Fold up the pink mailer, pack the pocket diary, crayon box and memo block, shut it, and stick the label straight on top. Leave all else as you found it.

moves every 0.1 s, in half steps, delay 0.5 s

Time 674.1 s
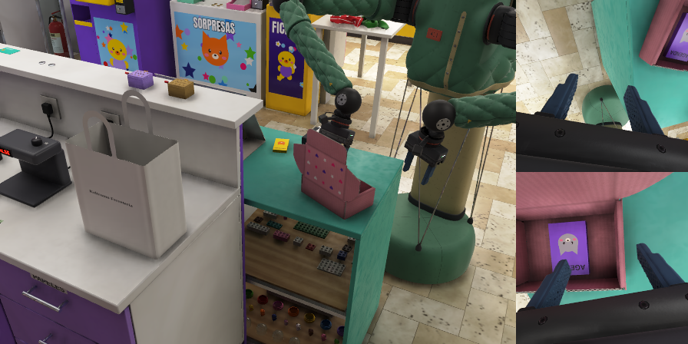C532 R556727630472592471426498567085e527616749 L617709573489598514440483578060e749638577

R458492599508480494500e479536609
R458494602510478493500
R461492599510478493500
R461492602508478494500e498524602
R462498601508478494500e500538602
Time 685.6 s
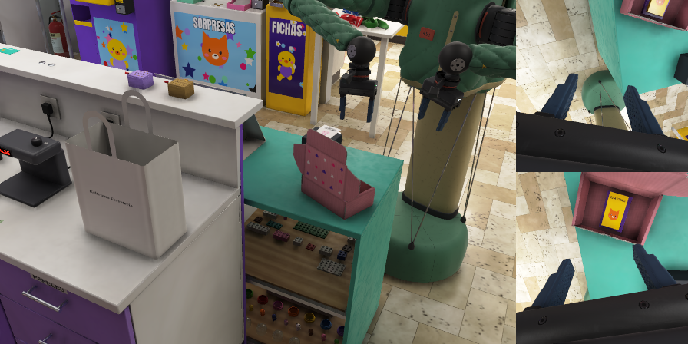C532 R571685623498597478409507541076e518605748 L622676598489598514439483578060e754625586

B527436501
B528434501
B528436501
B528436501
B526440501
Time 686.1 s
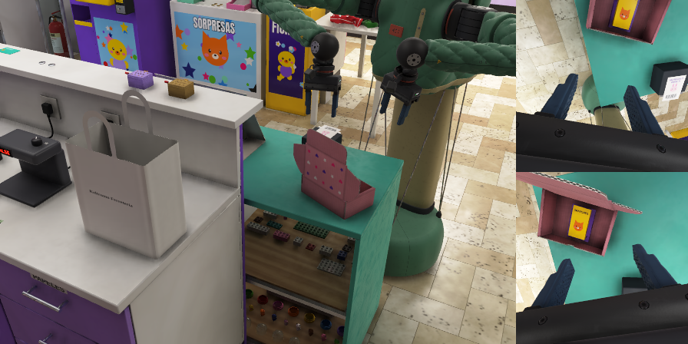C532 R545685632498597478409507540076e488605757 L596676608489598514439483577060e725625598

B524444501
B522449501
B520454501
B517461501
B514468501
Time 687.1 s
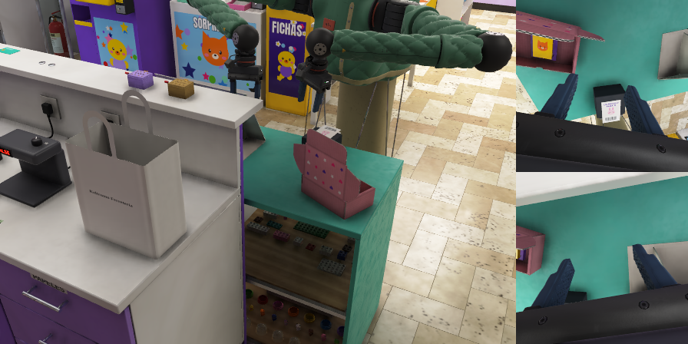C532 R485685653498597478408507539076e429604777 L537676630489598514438483577060e668626620

hold
hold
hold
hold
hold
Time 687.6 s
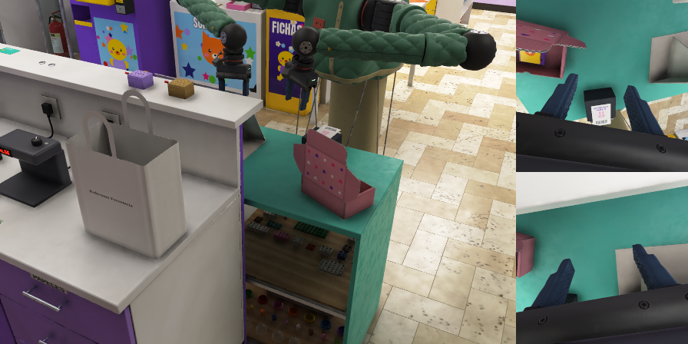C532 R479684655498597478408507540076e425604779 L531676632489598514438483577060e664625621

hold
R464500526497492500500
R423504550496484499500e464530566
R405504563496482499500e461532580
R406504561496480499500e465534579
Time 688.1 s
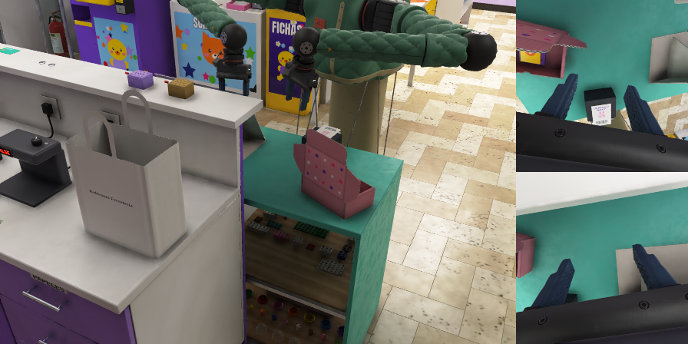C532 R479685655498597478408507540076e425604779 L530676632489598514438483577060e663625621

R412506558494480497500e469536577
R414504555494480497500e474536576
R414504556494478497500e476540576
R410504557494478497500e481538572
R409504558494478497500e484538572
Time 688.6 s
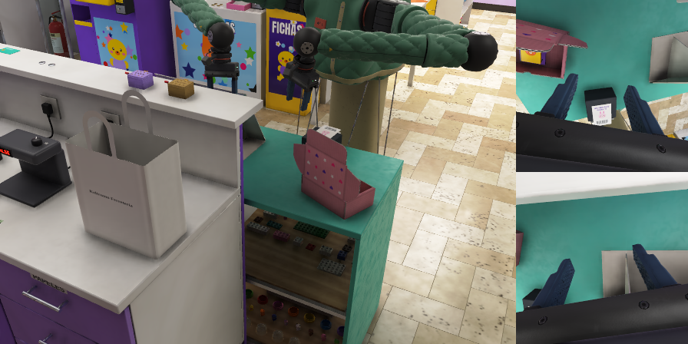C532 R464686665501597475405509529076e416609798 L531676632489598514438483577060e663625621

R410506560493478496500e486542569
R412510558493478496500e491538562
R410514557492476497500e494538554
R412518553492474497500e495542547
R413524551492474497500e497542540
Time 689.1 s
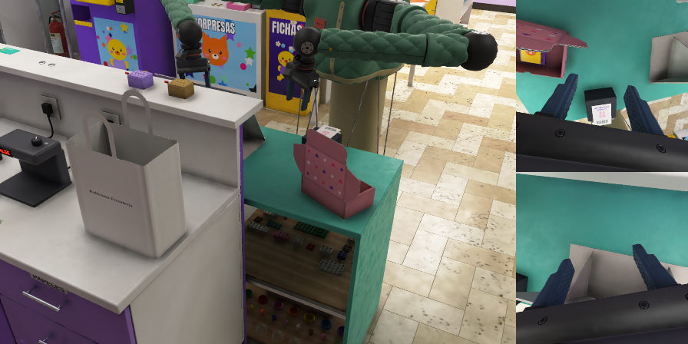C532 R440688679510595471401513508076e410617821 L531676631489598514438482577060e664626621

R416534548492472497500e497546525
R420542544490472498500e497548514
R420554541489470500500e498550510
R427564534490470501500e499550496
R432574527489470503500e499552484
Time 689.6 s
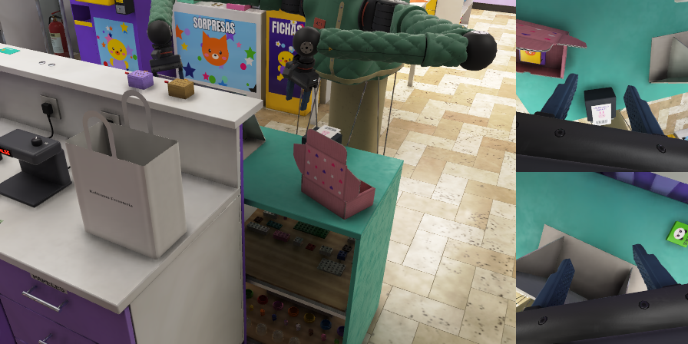C532 R413693695521592467403516482076e409627840 L531676632489598514438483577060e663626621

R440578519489470503500e500554477
R449588516489470503500e500558466
R455590511487470504500e501556458
R456590504489470506500
R455592499490468507500
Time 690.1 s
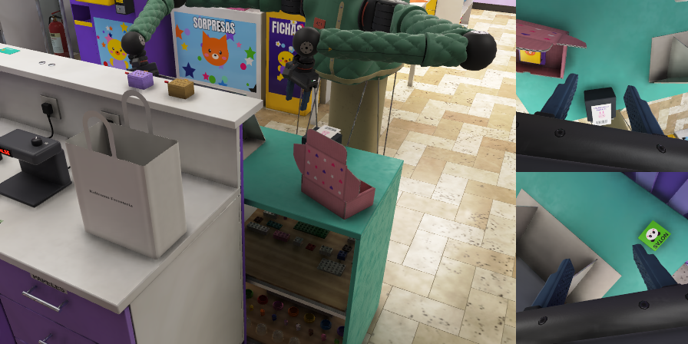C532 R392709705531589466412514455076e408638845 L530676632489598514438483577060e663626621

R456582490493466507500
R456570478494464508500e510550395
R462542456497464508500
R468514442500468508500
R485500456501478507500
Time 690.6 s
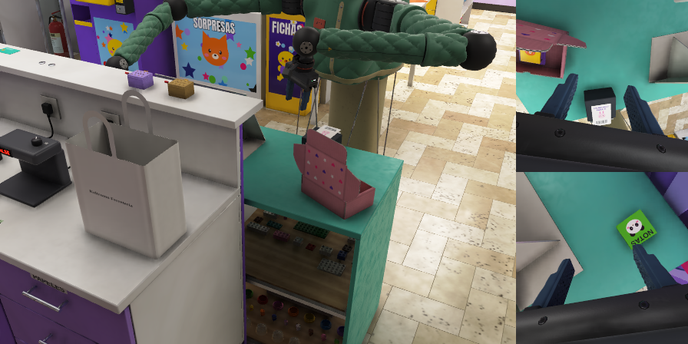C532 R380731707538586467426506433076e409653838 L531676632489598514438483577060e663626621

R497494486
hold
hold
hold
hold
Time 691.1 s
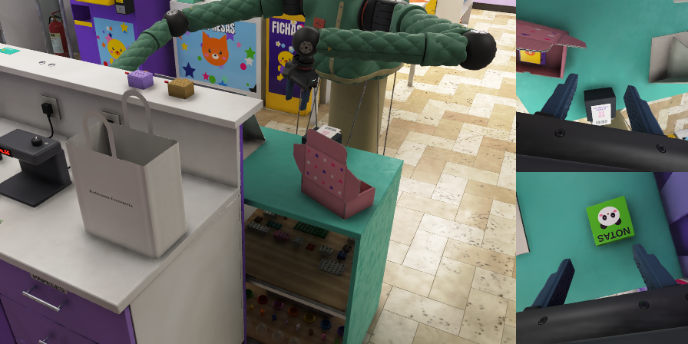C532 R369745697542588476451500413076e412661814 L530676632489598514438483577060e663626621

R500498497
R500498497
R503496500
hold
hold
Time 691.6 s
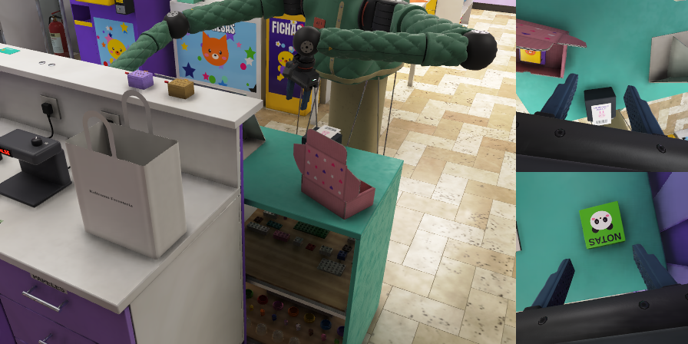C532 R369745697541588477452500412076e412660813 L531676632489598514438483577060e664626621

hold
R531502486
R560508472e507510476
R555520474e509514469
R531526486
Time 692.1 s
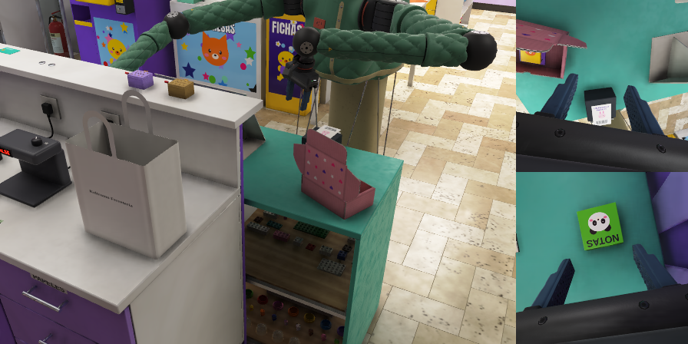C532 R369745696541588477452500412076e412660813 L531676632489598514438483577060e664626621

R514520497
hold
R501498501
R501496501500500500460
R501496501500500500460
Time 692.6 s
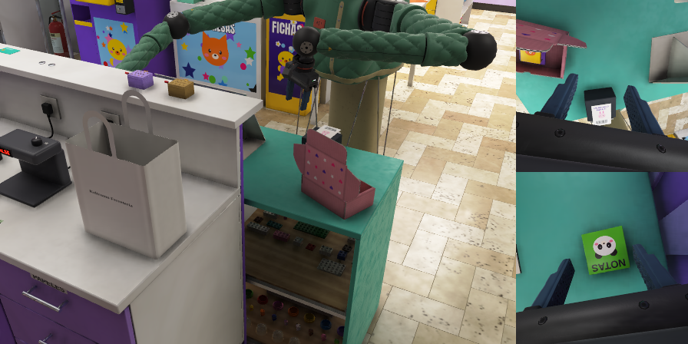C532 R378748691541588477452500412076e412662812 L531676632489598514438483577060e664626621

R501496501500500500460
R503498503500500500460
R501494501500500500490
R500476503500500500490
R500460503500500500490
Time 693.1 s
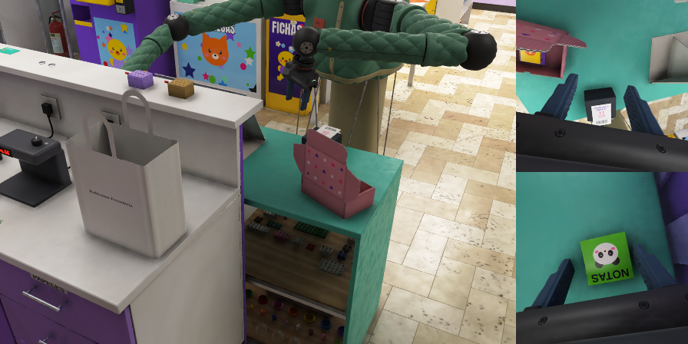C532 R379750691541588477452500412055e413662812 L531676632489598514438483577060e664625621

R500466503
hold
hold
hold
hold
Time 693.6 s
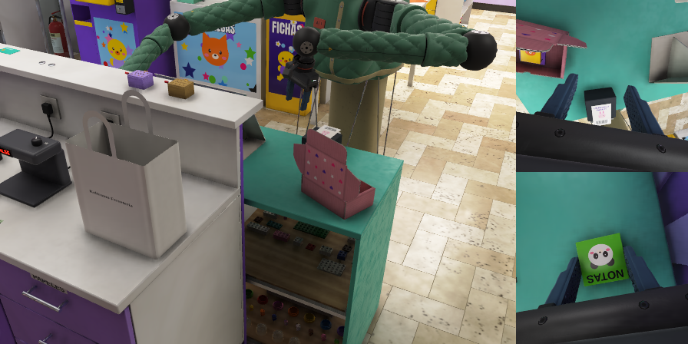C532 R379746691541588478452500412054e412661813 L531676632489598514438483577060e664626621

hold
R503496503
hold
hold
hold
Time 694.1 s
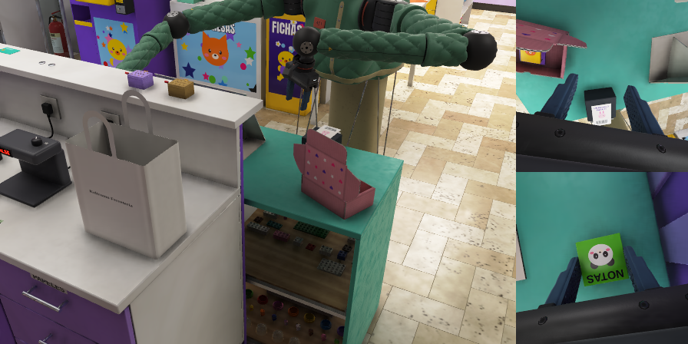C532 R379745691541588478452500412054e412660813 L531676632489598514438483577060e664626621

hold
R501496504
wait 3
R509484533496512493500e497502528
R518468561492526486500e489498580
R525444560492532486500e489488589
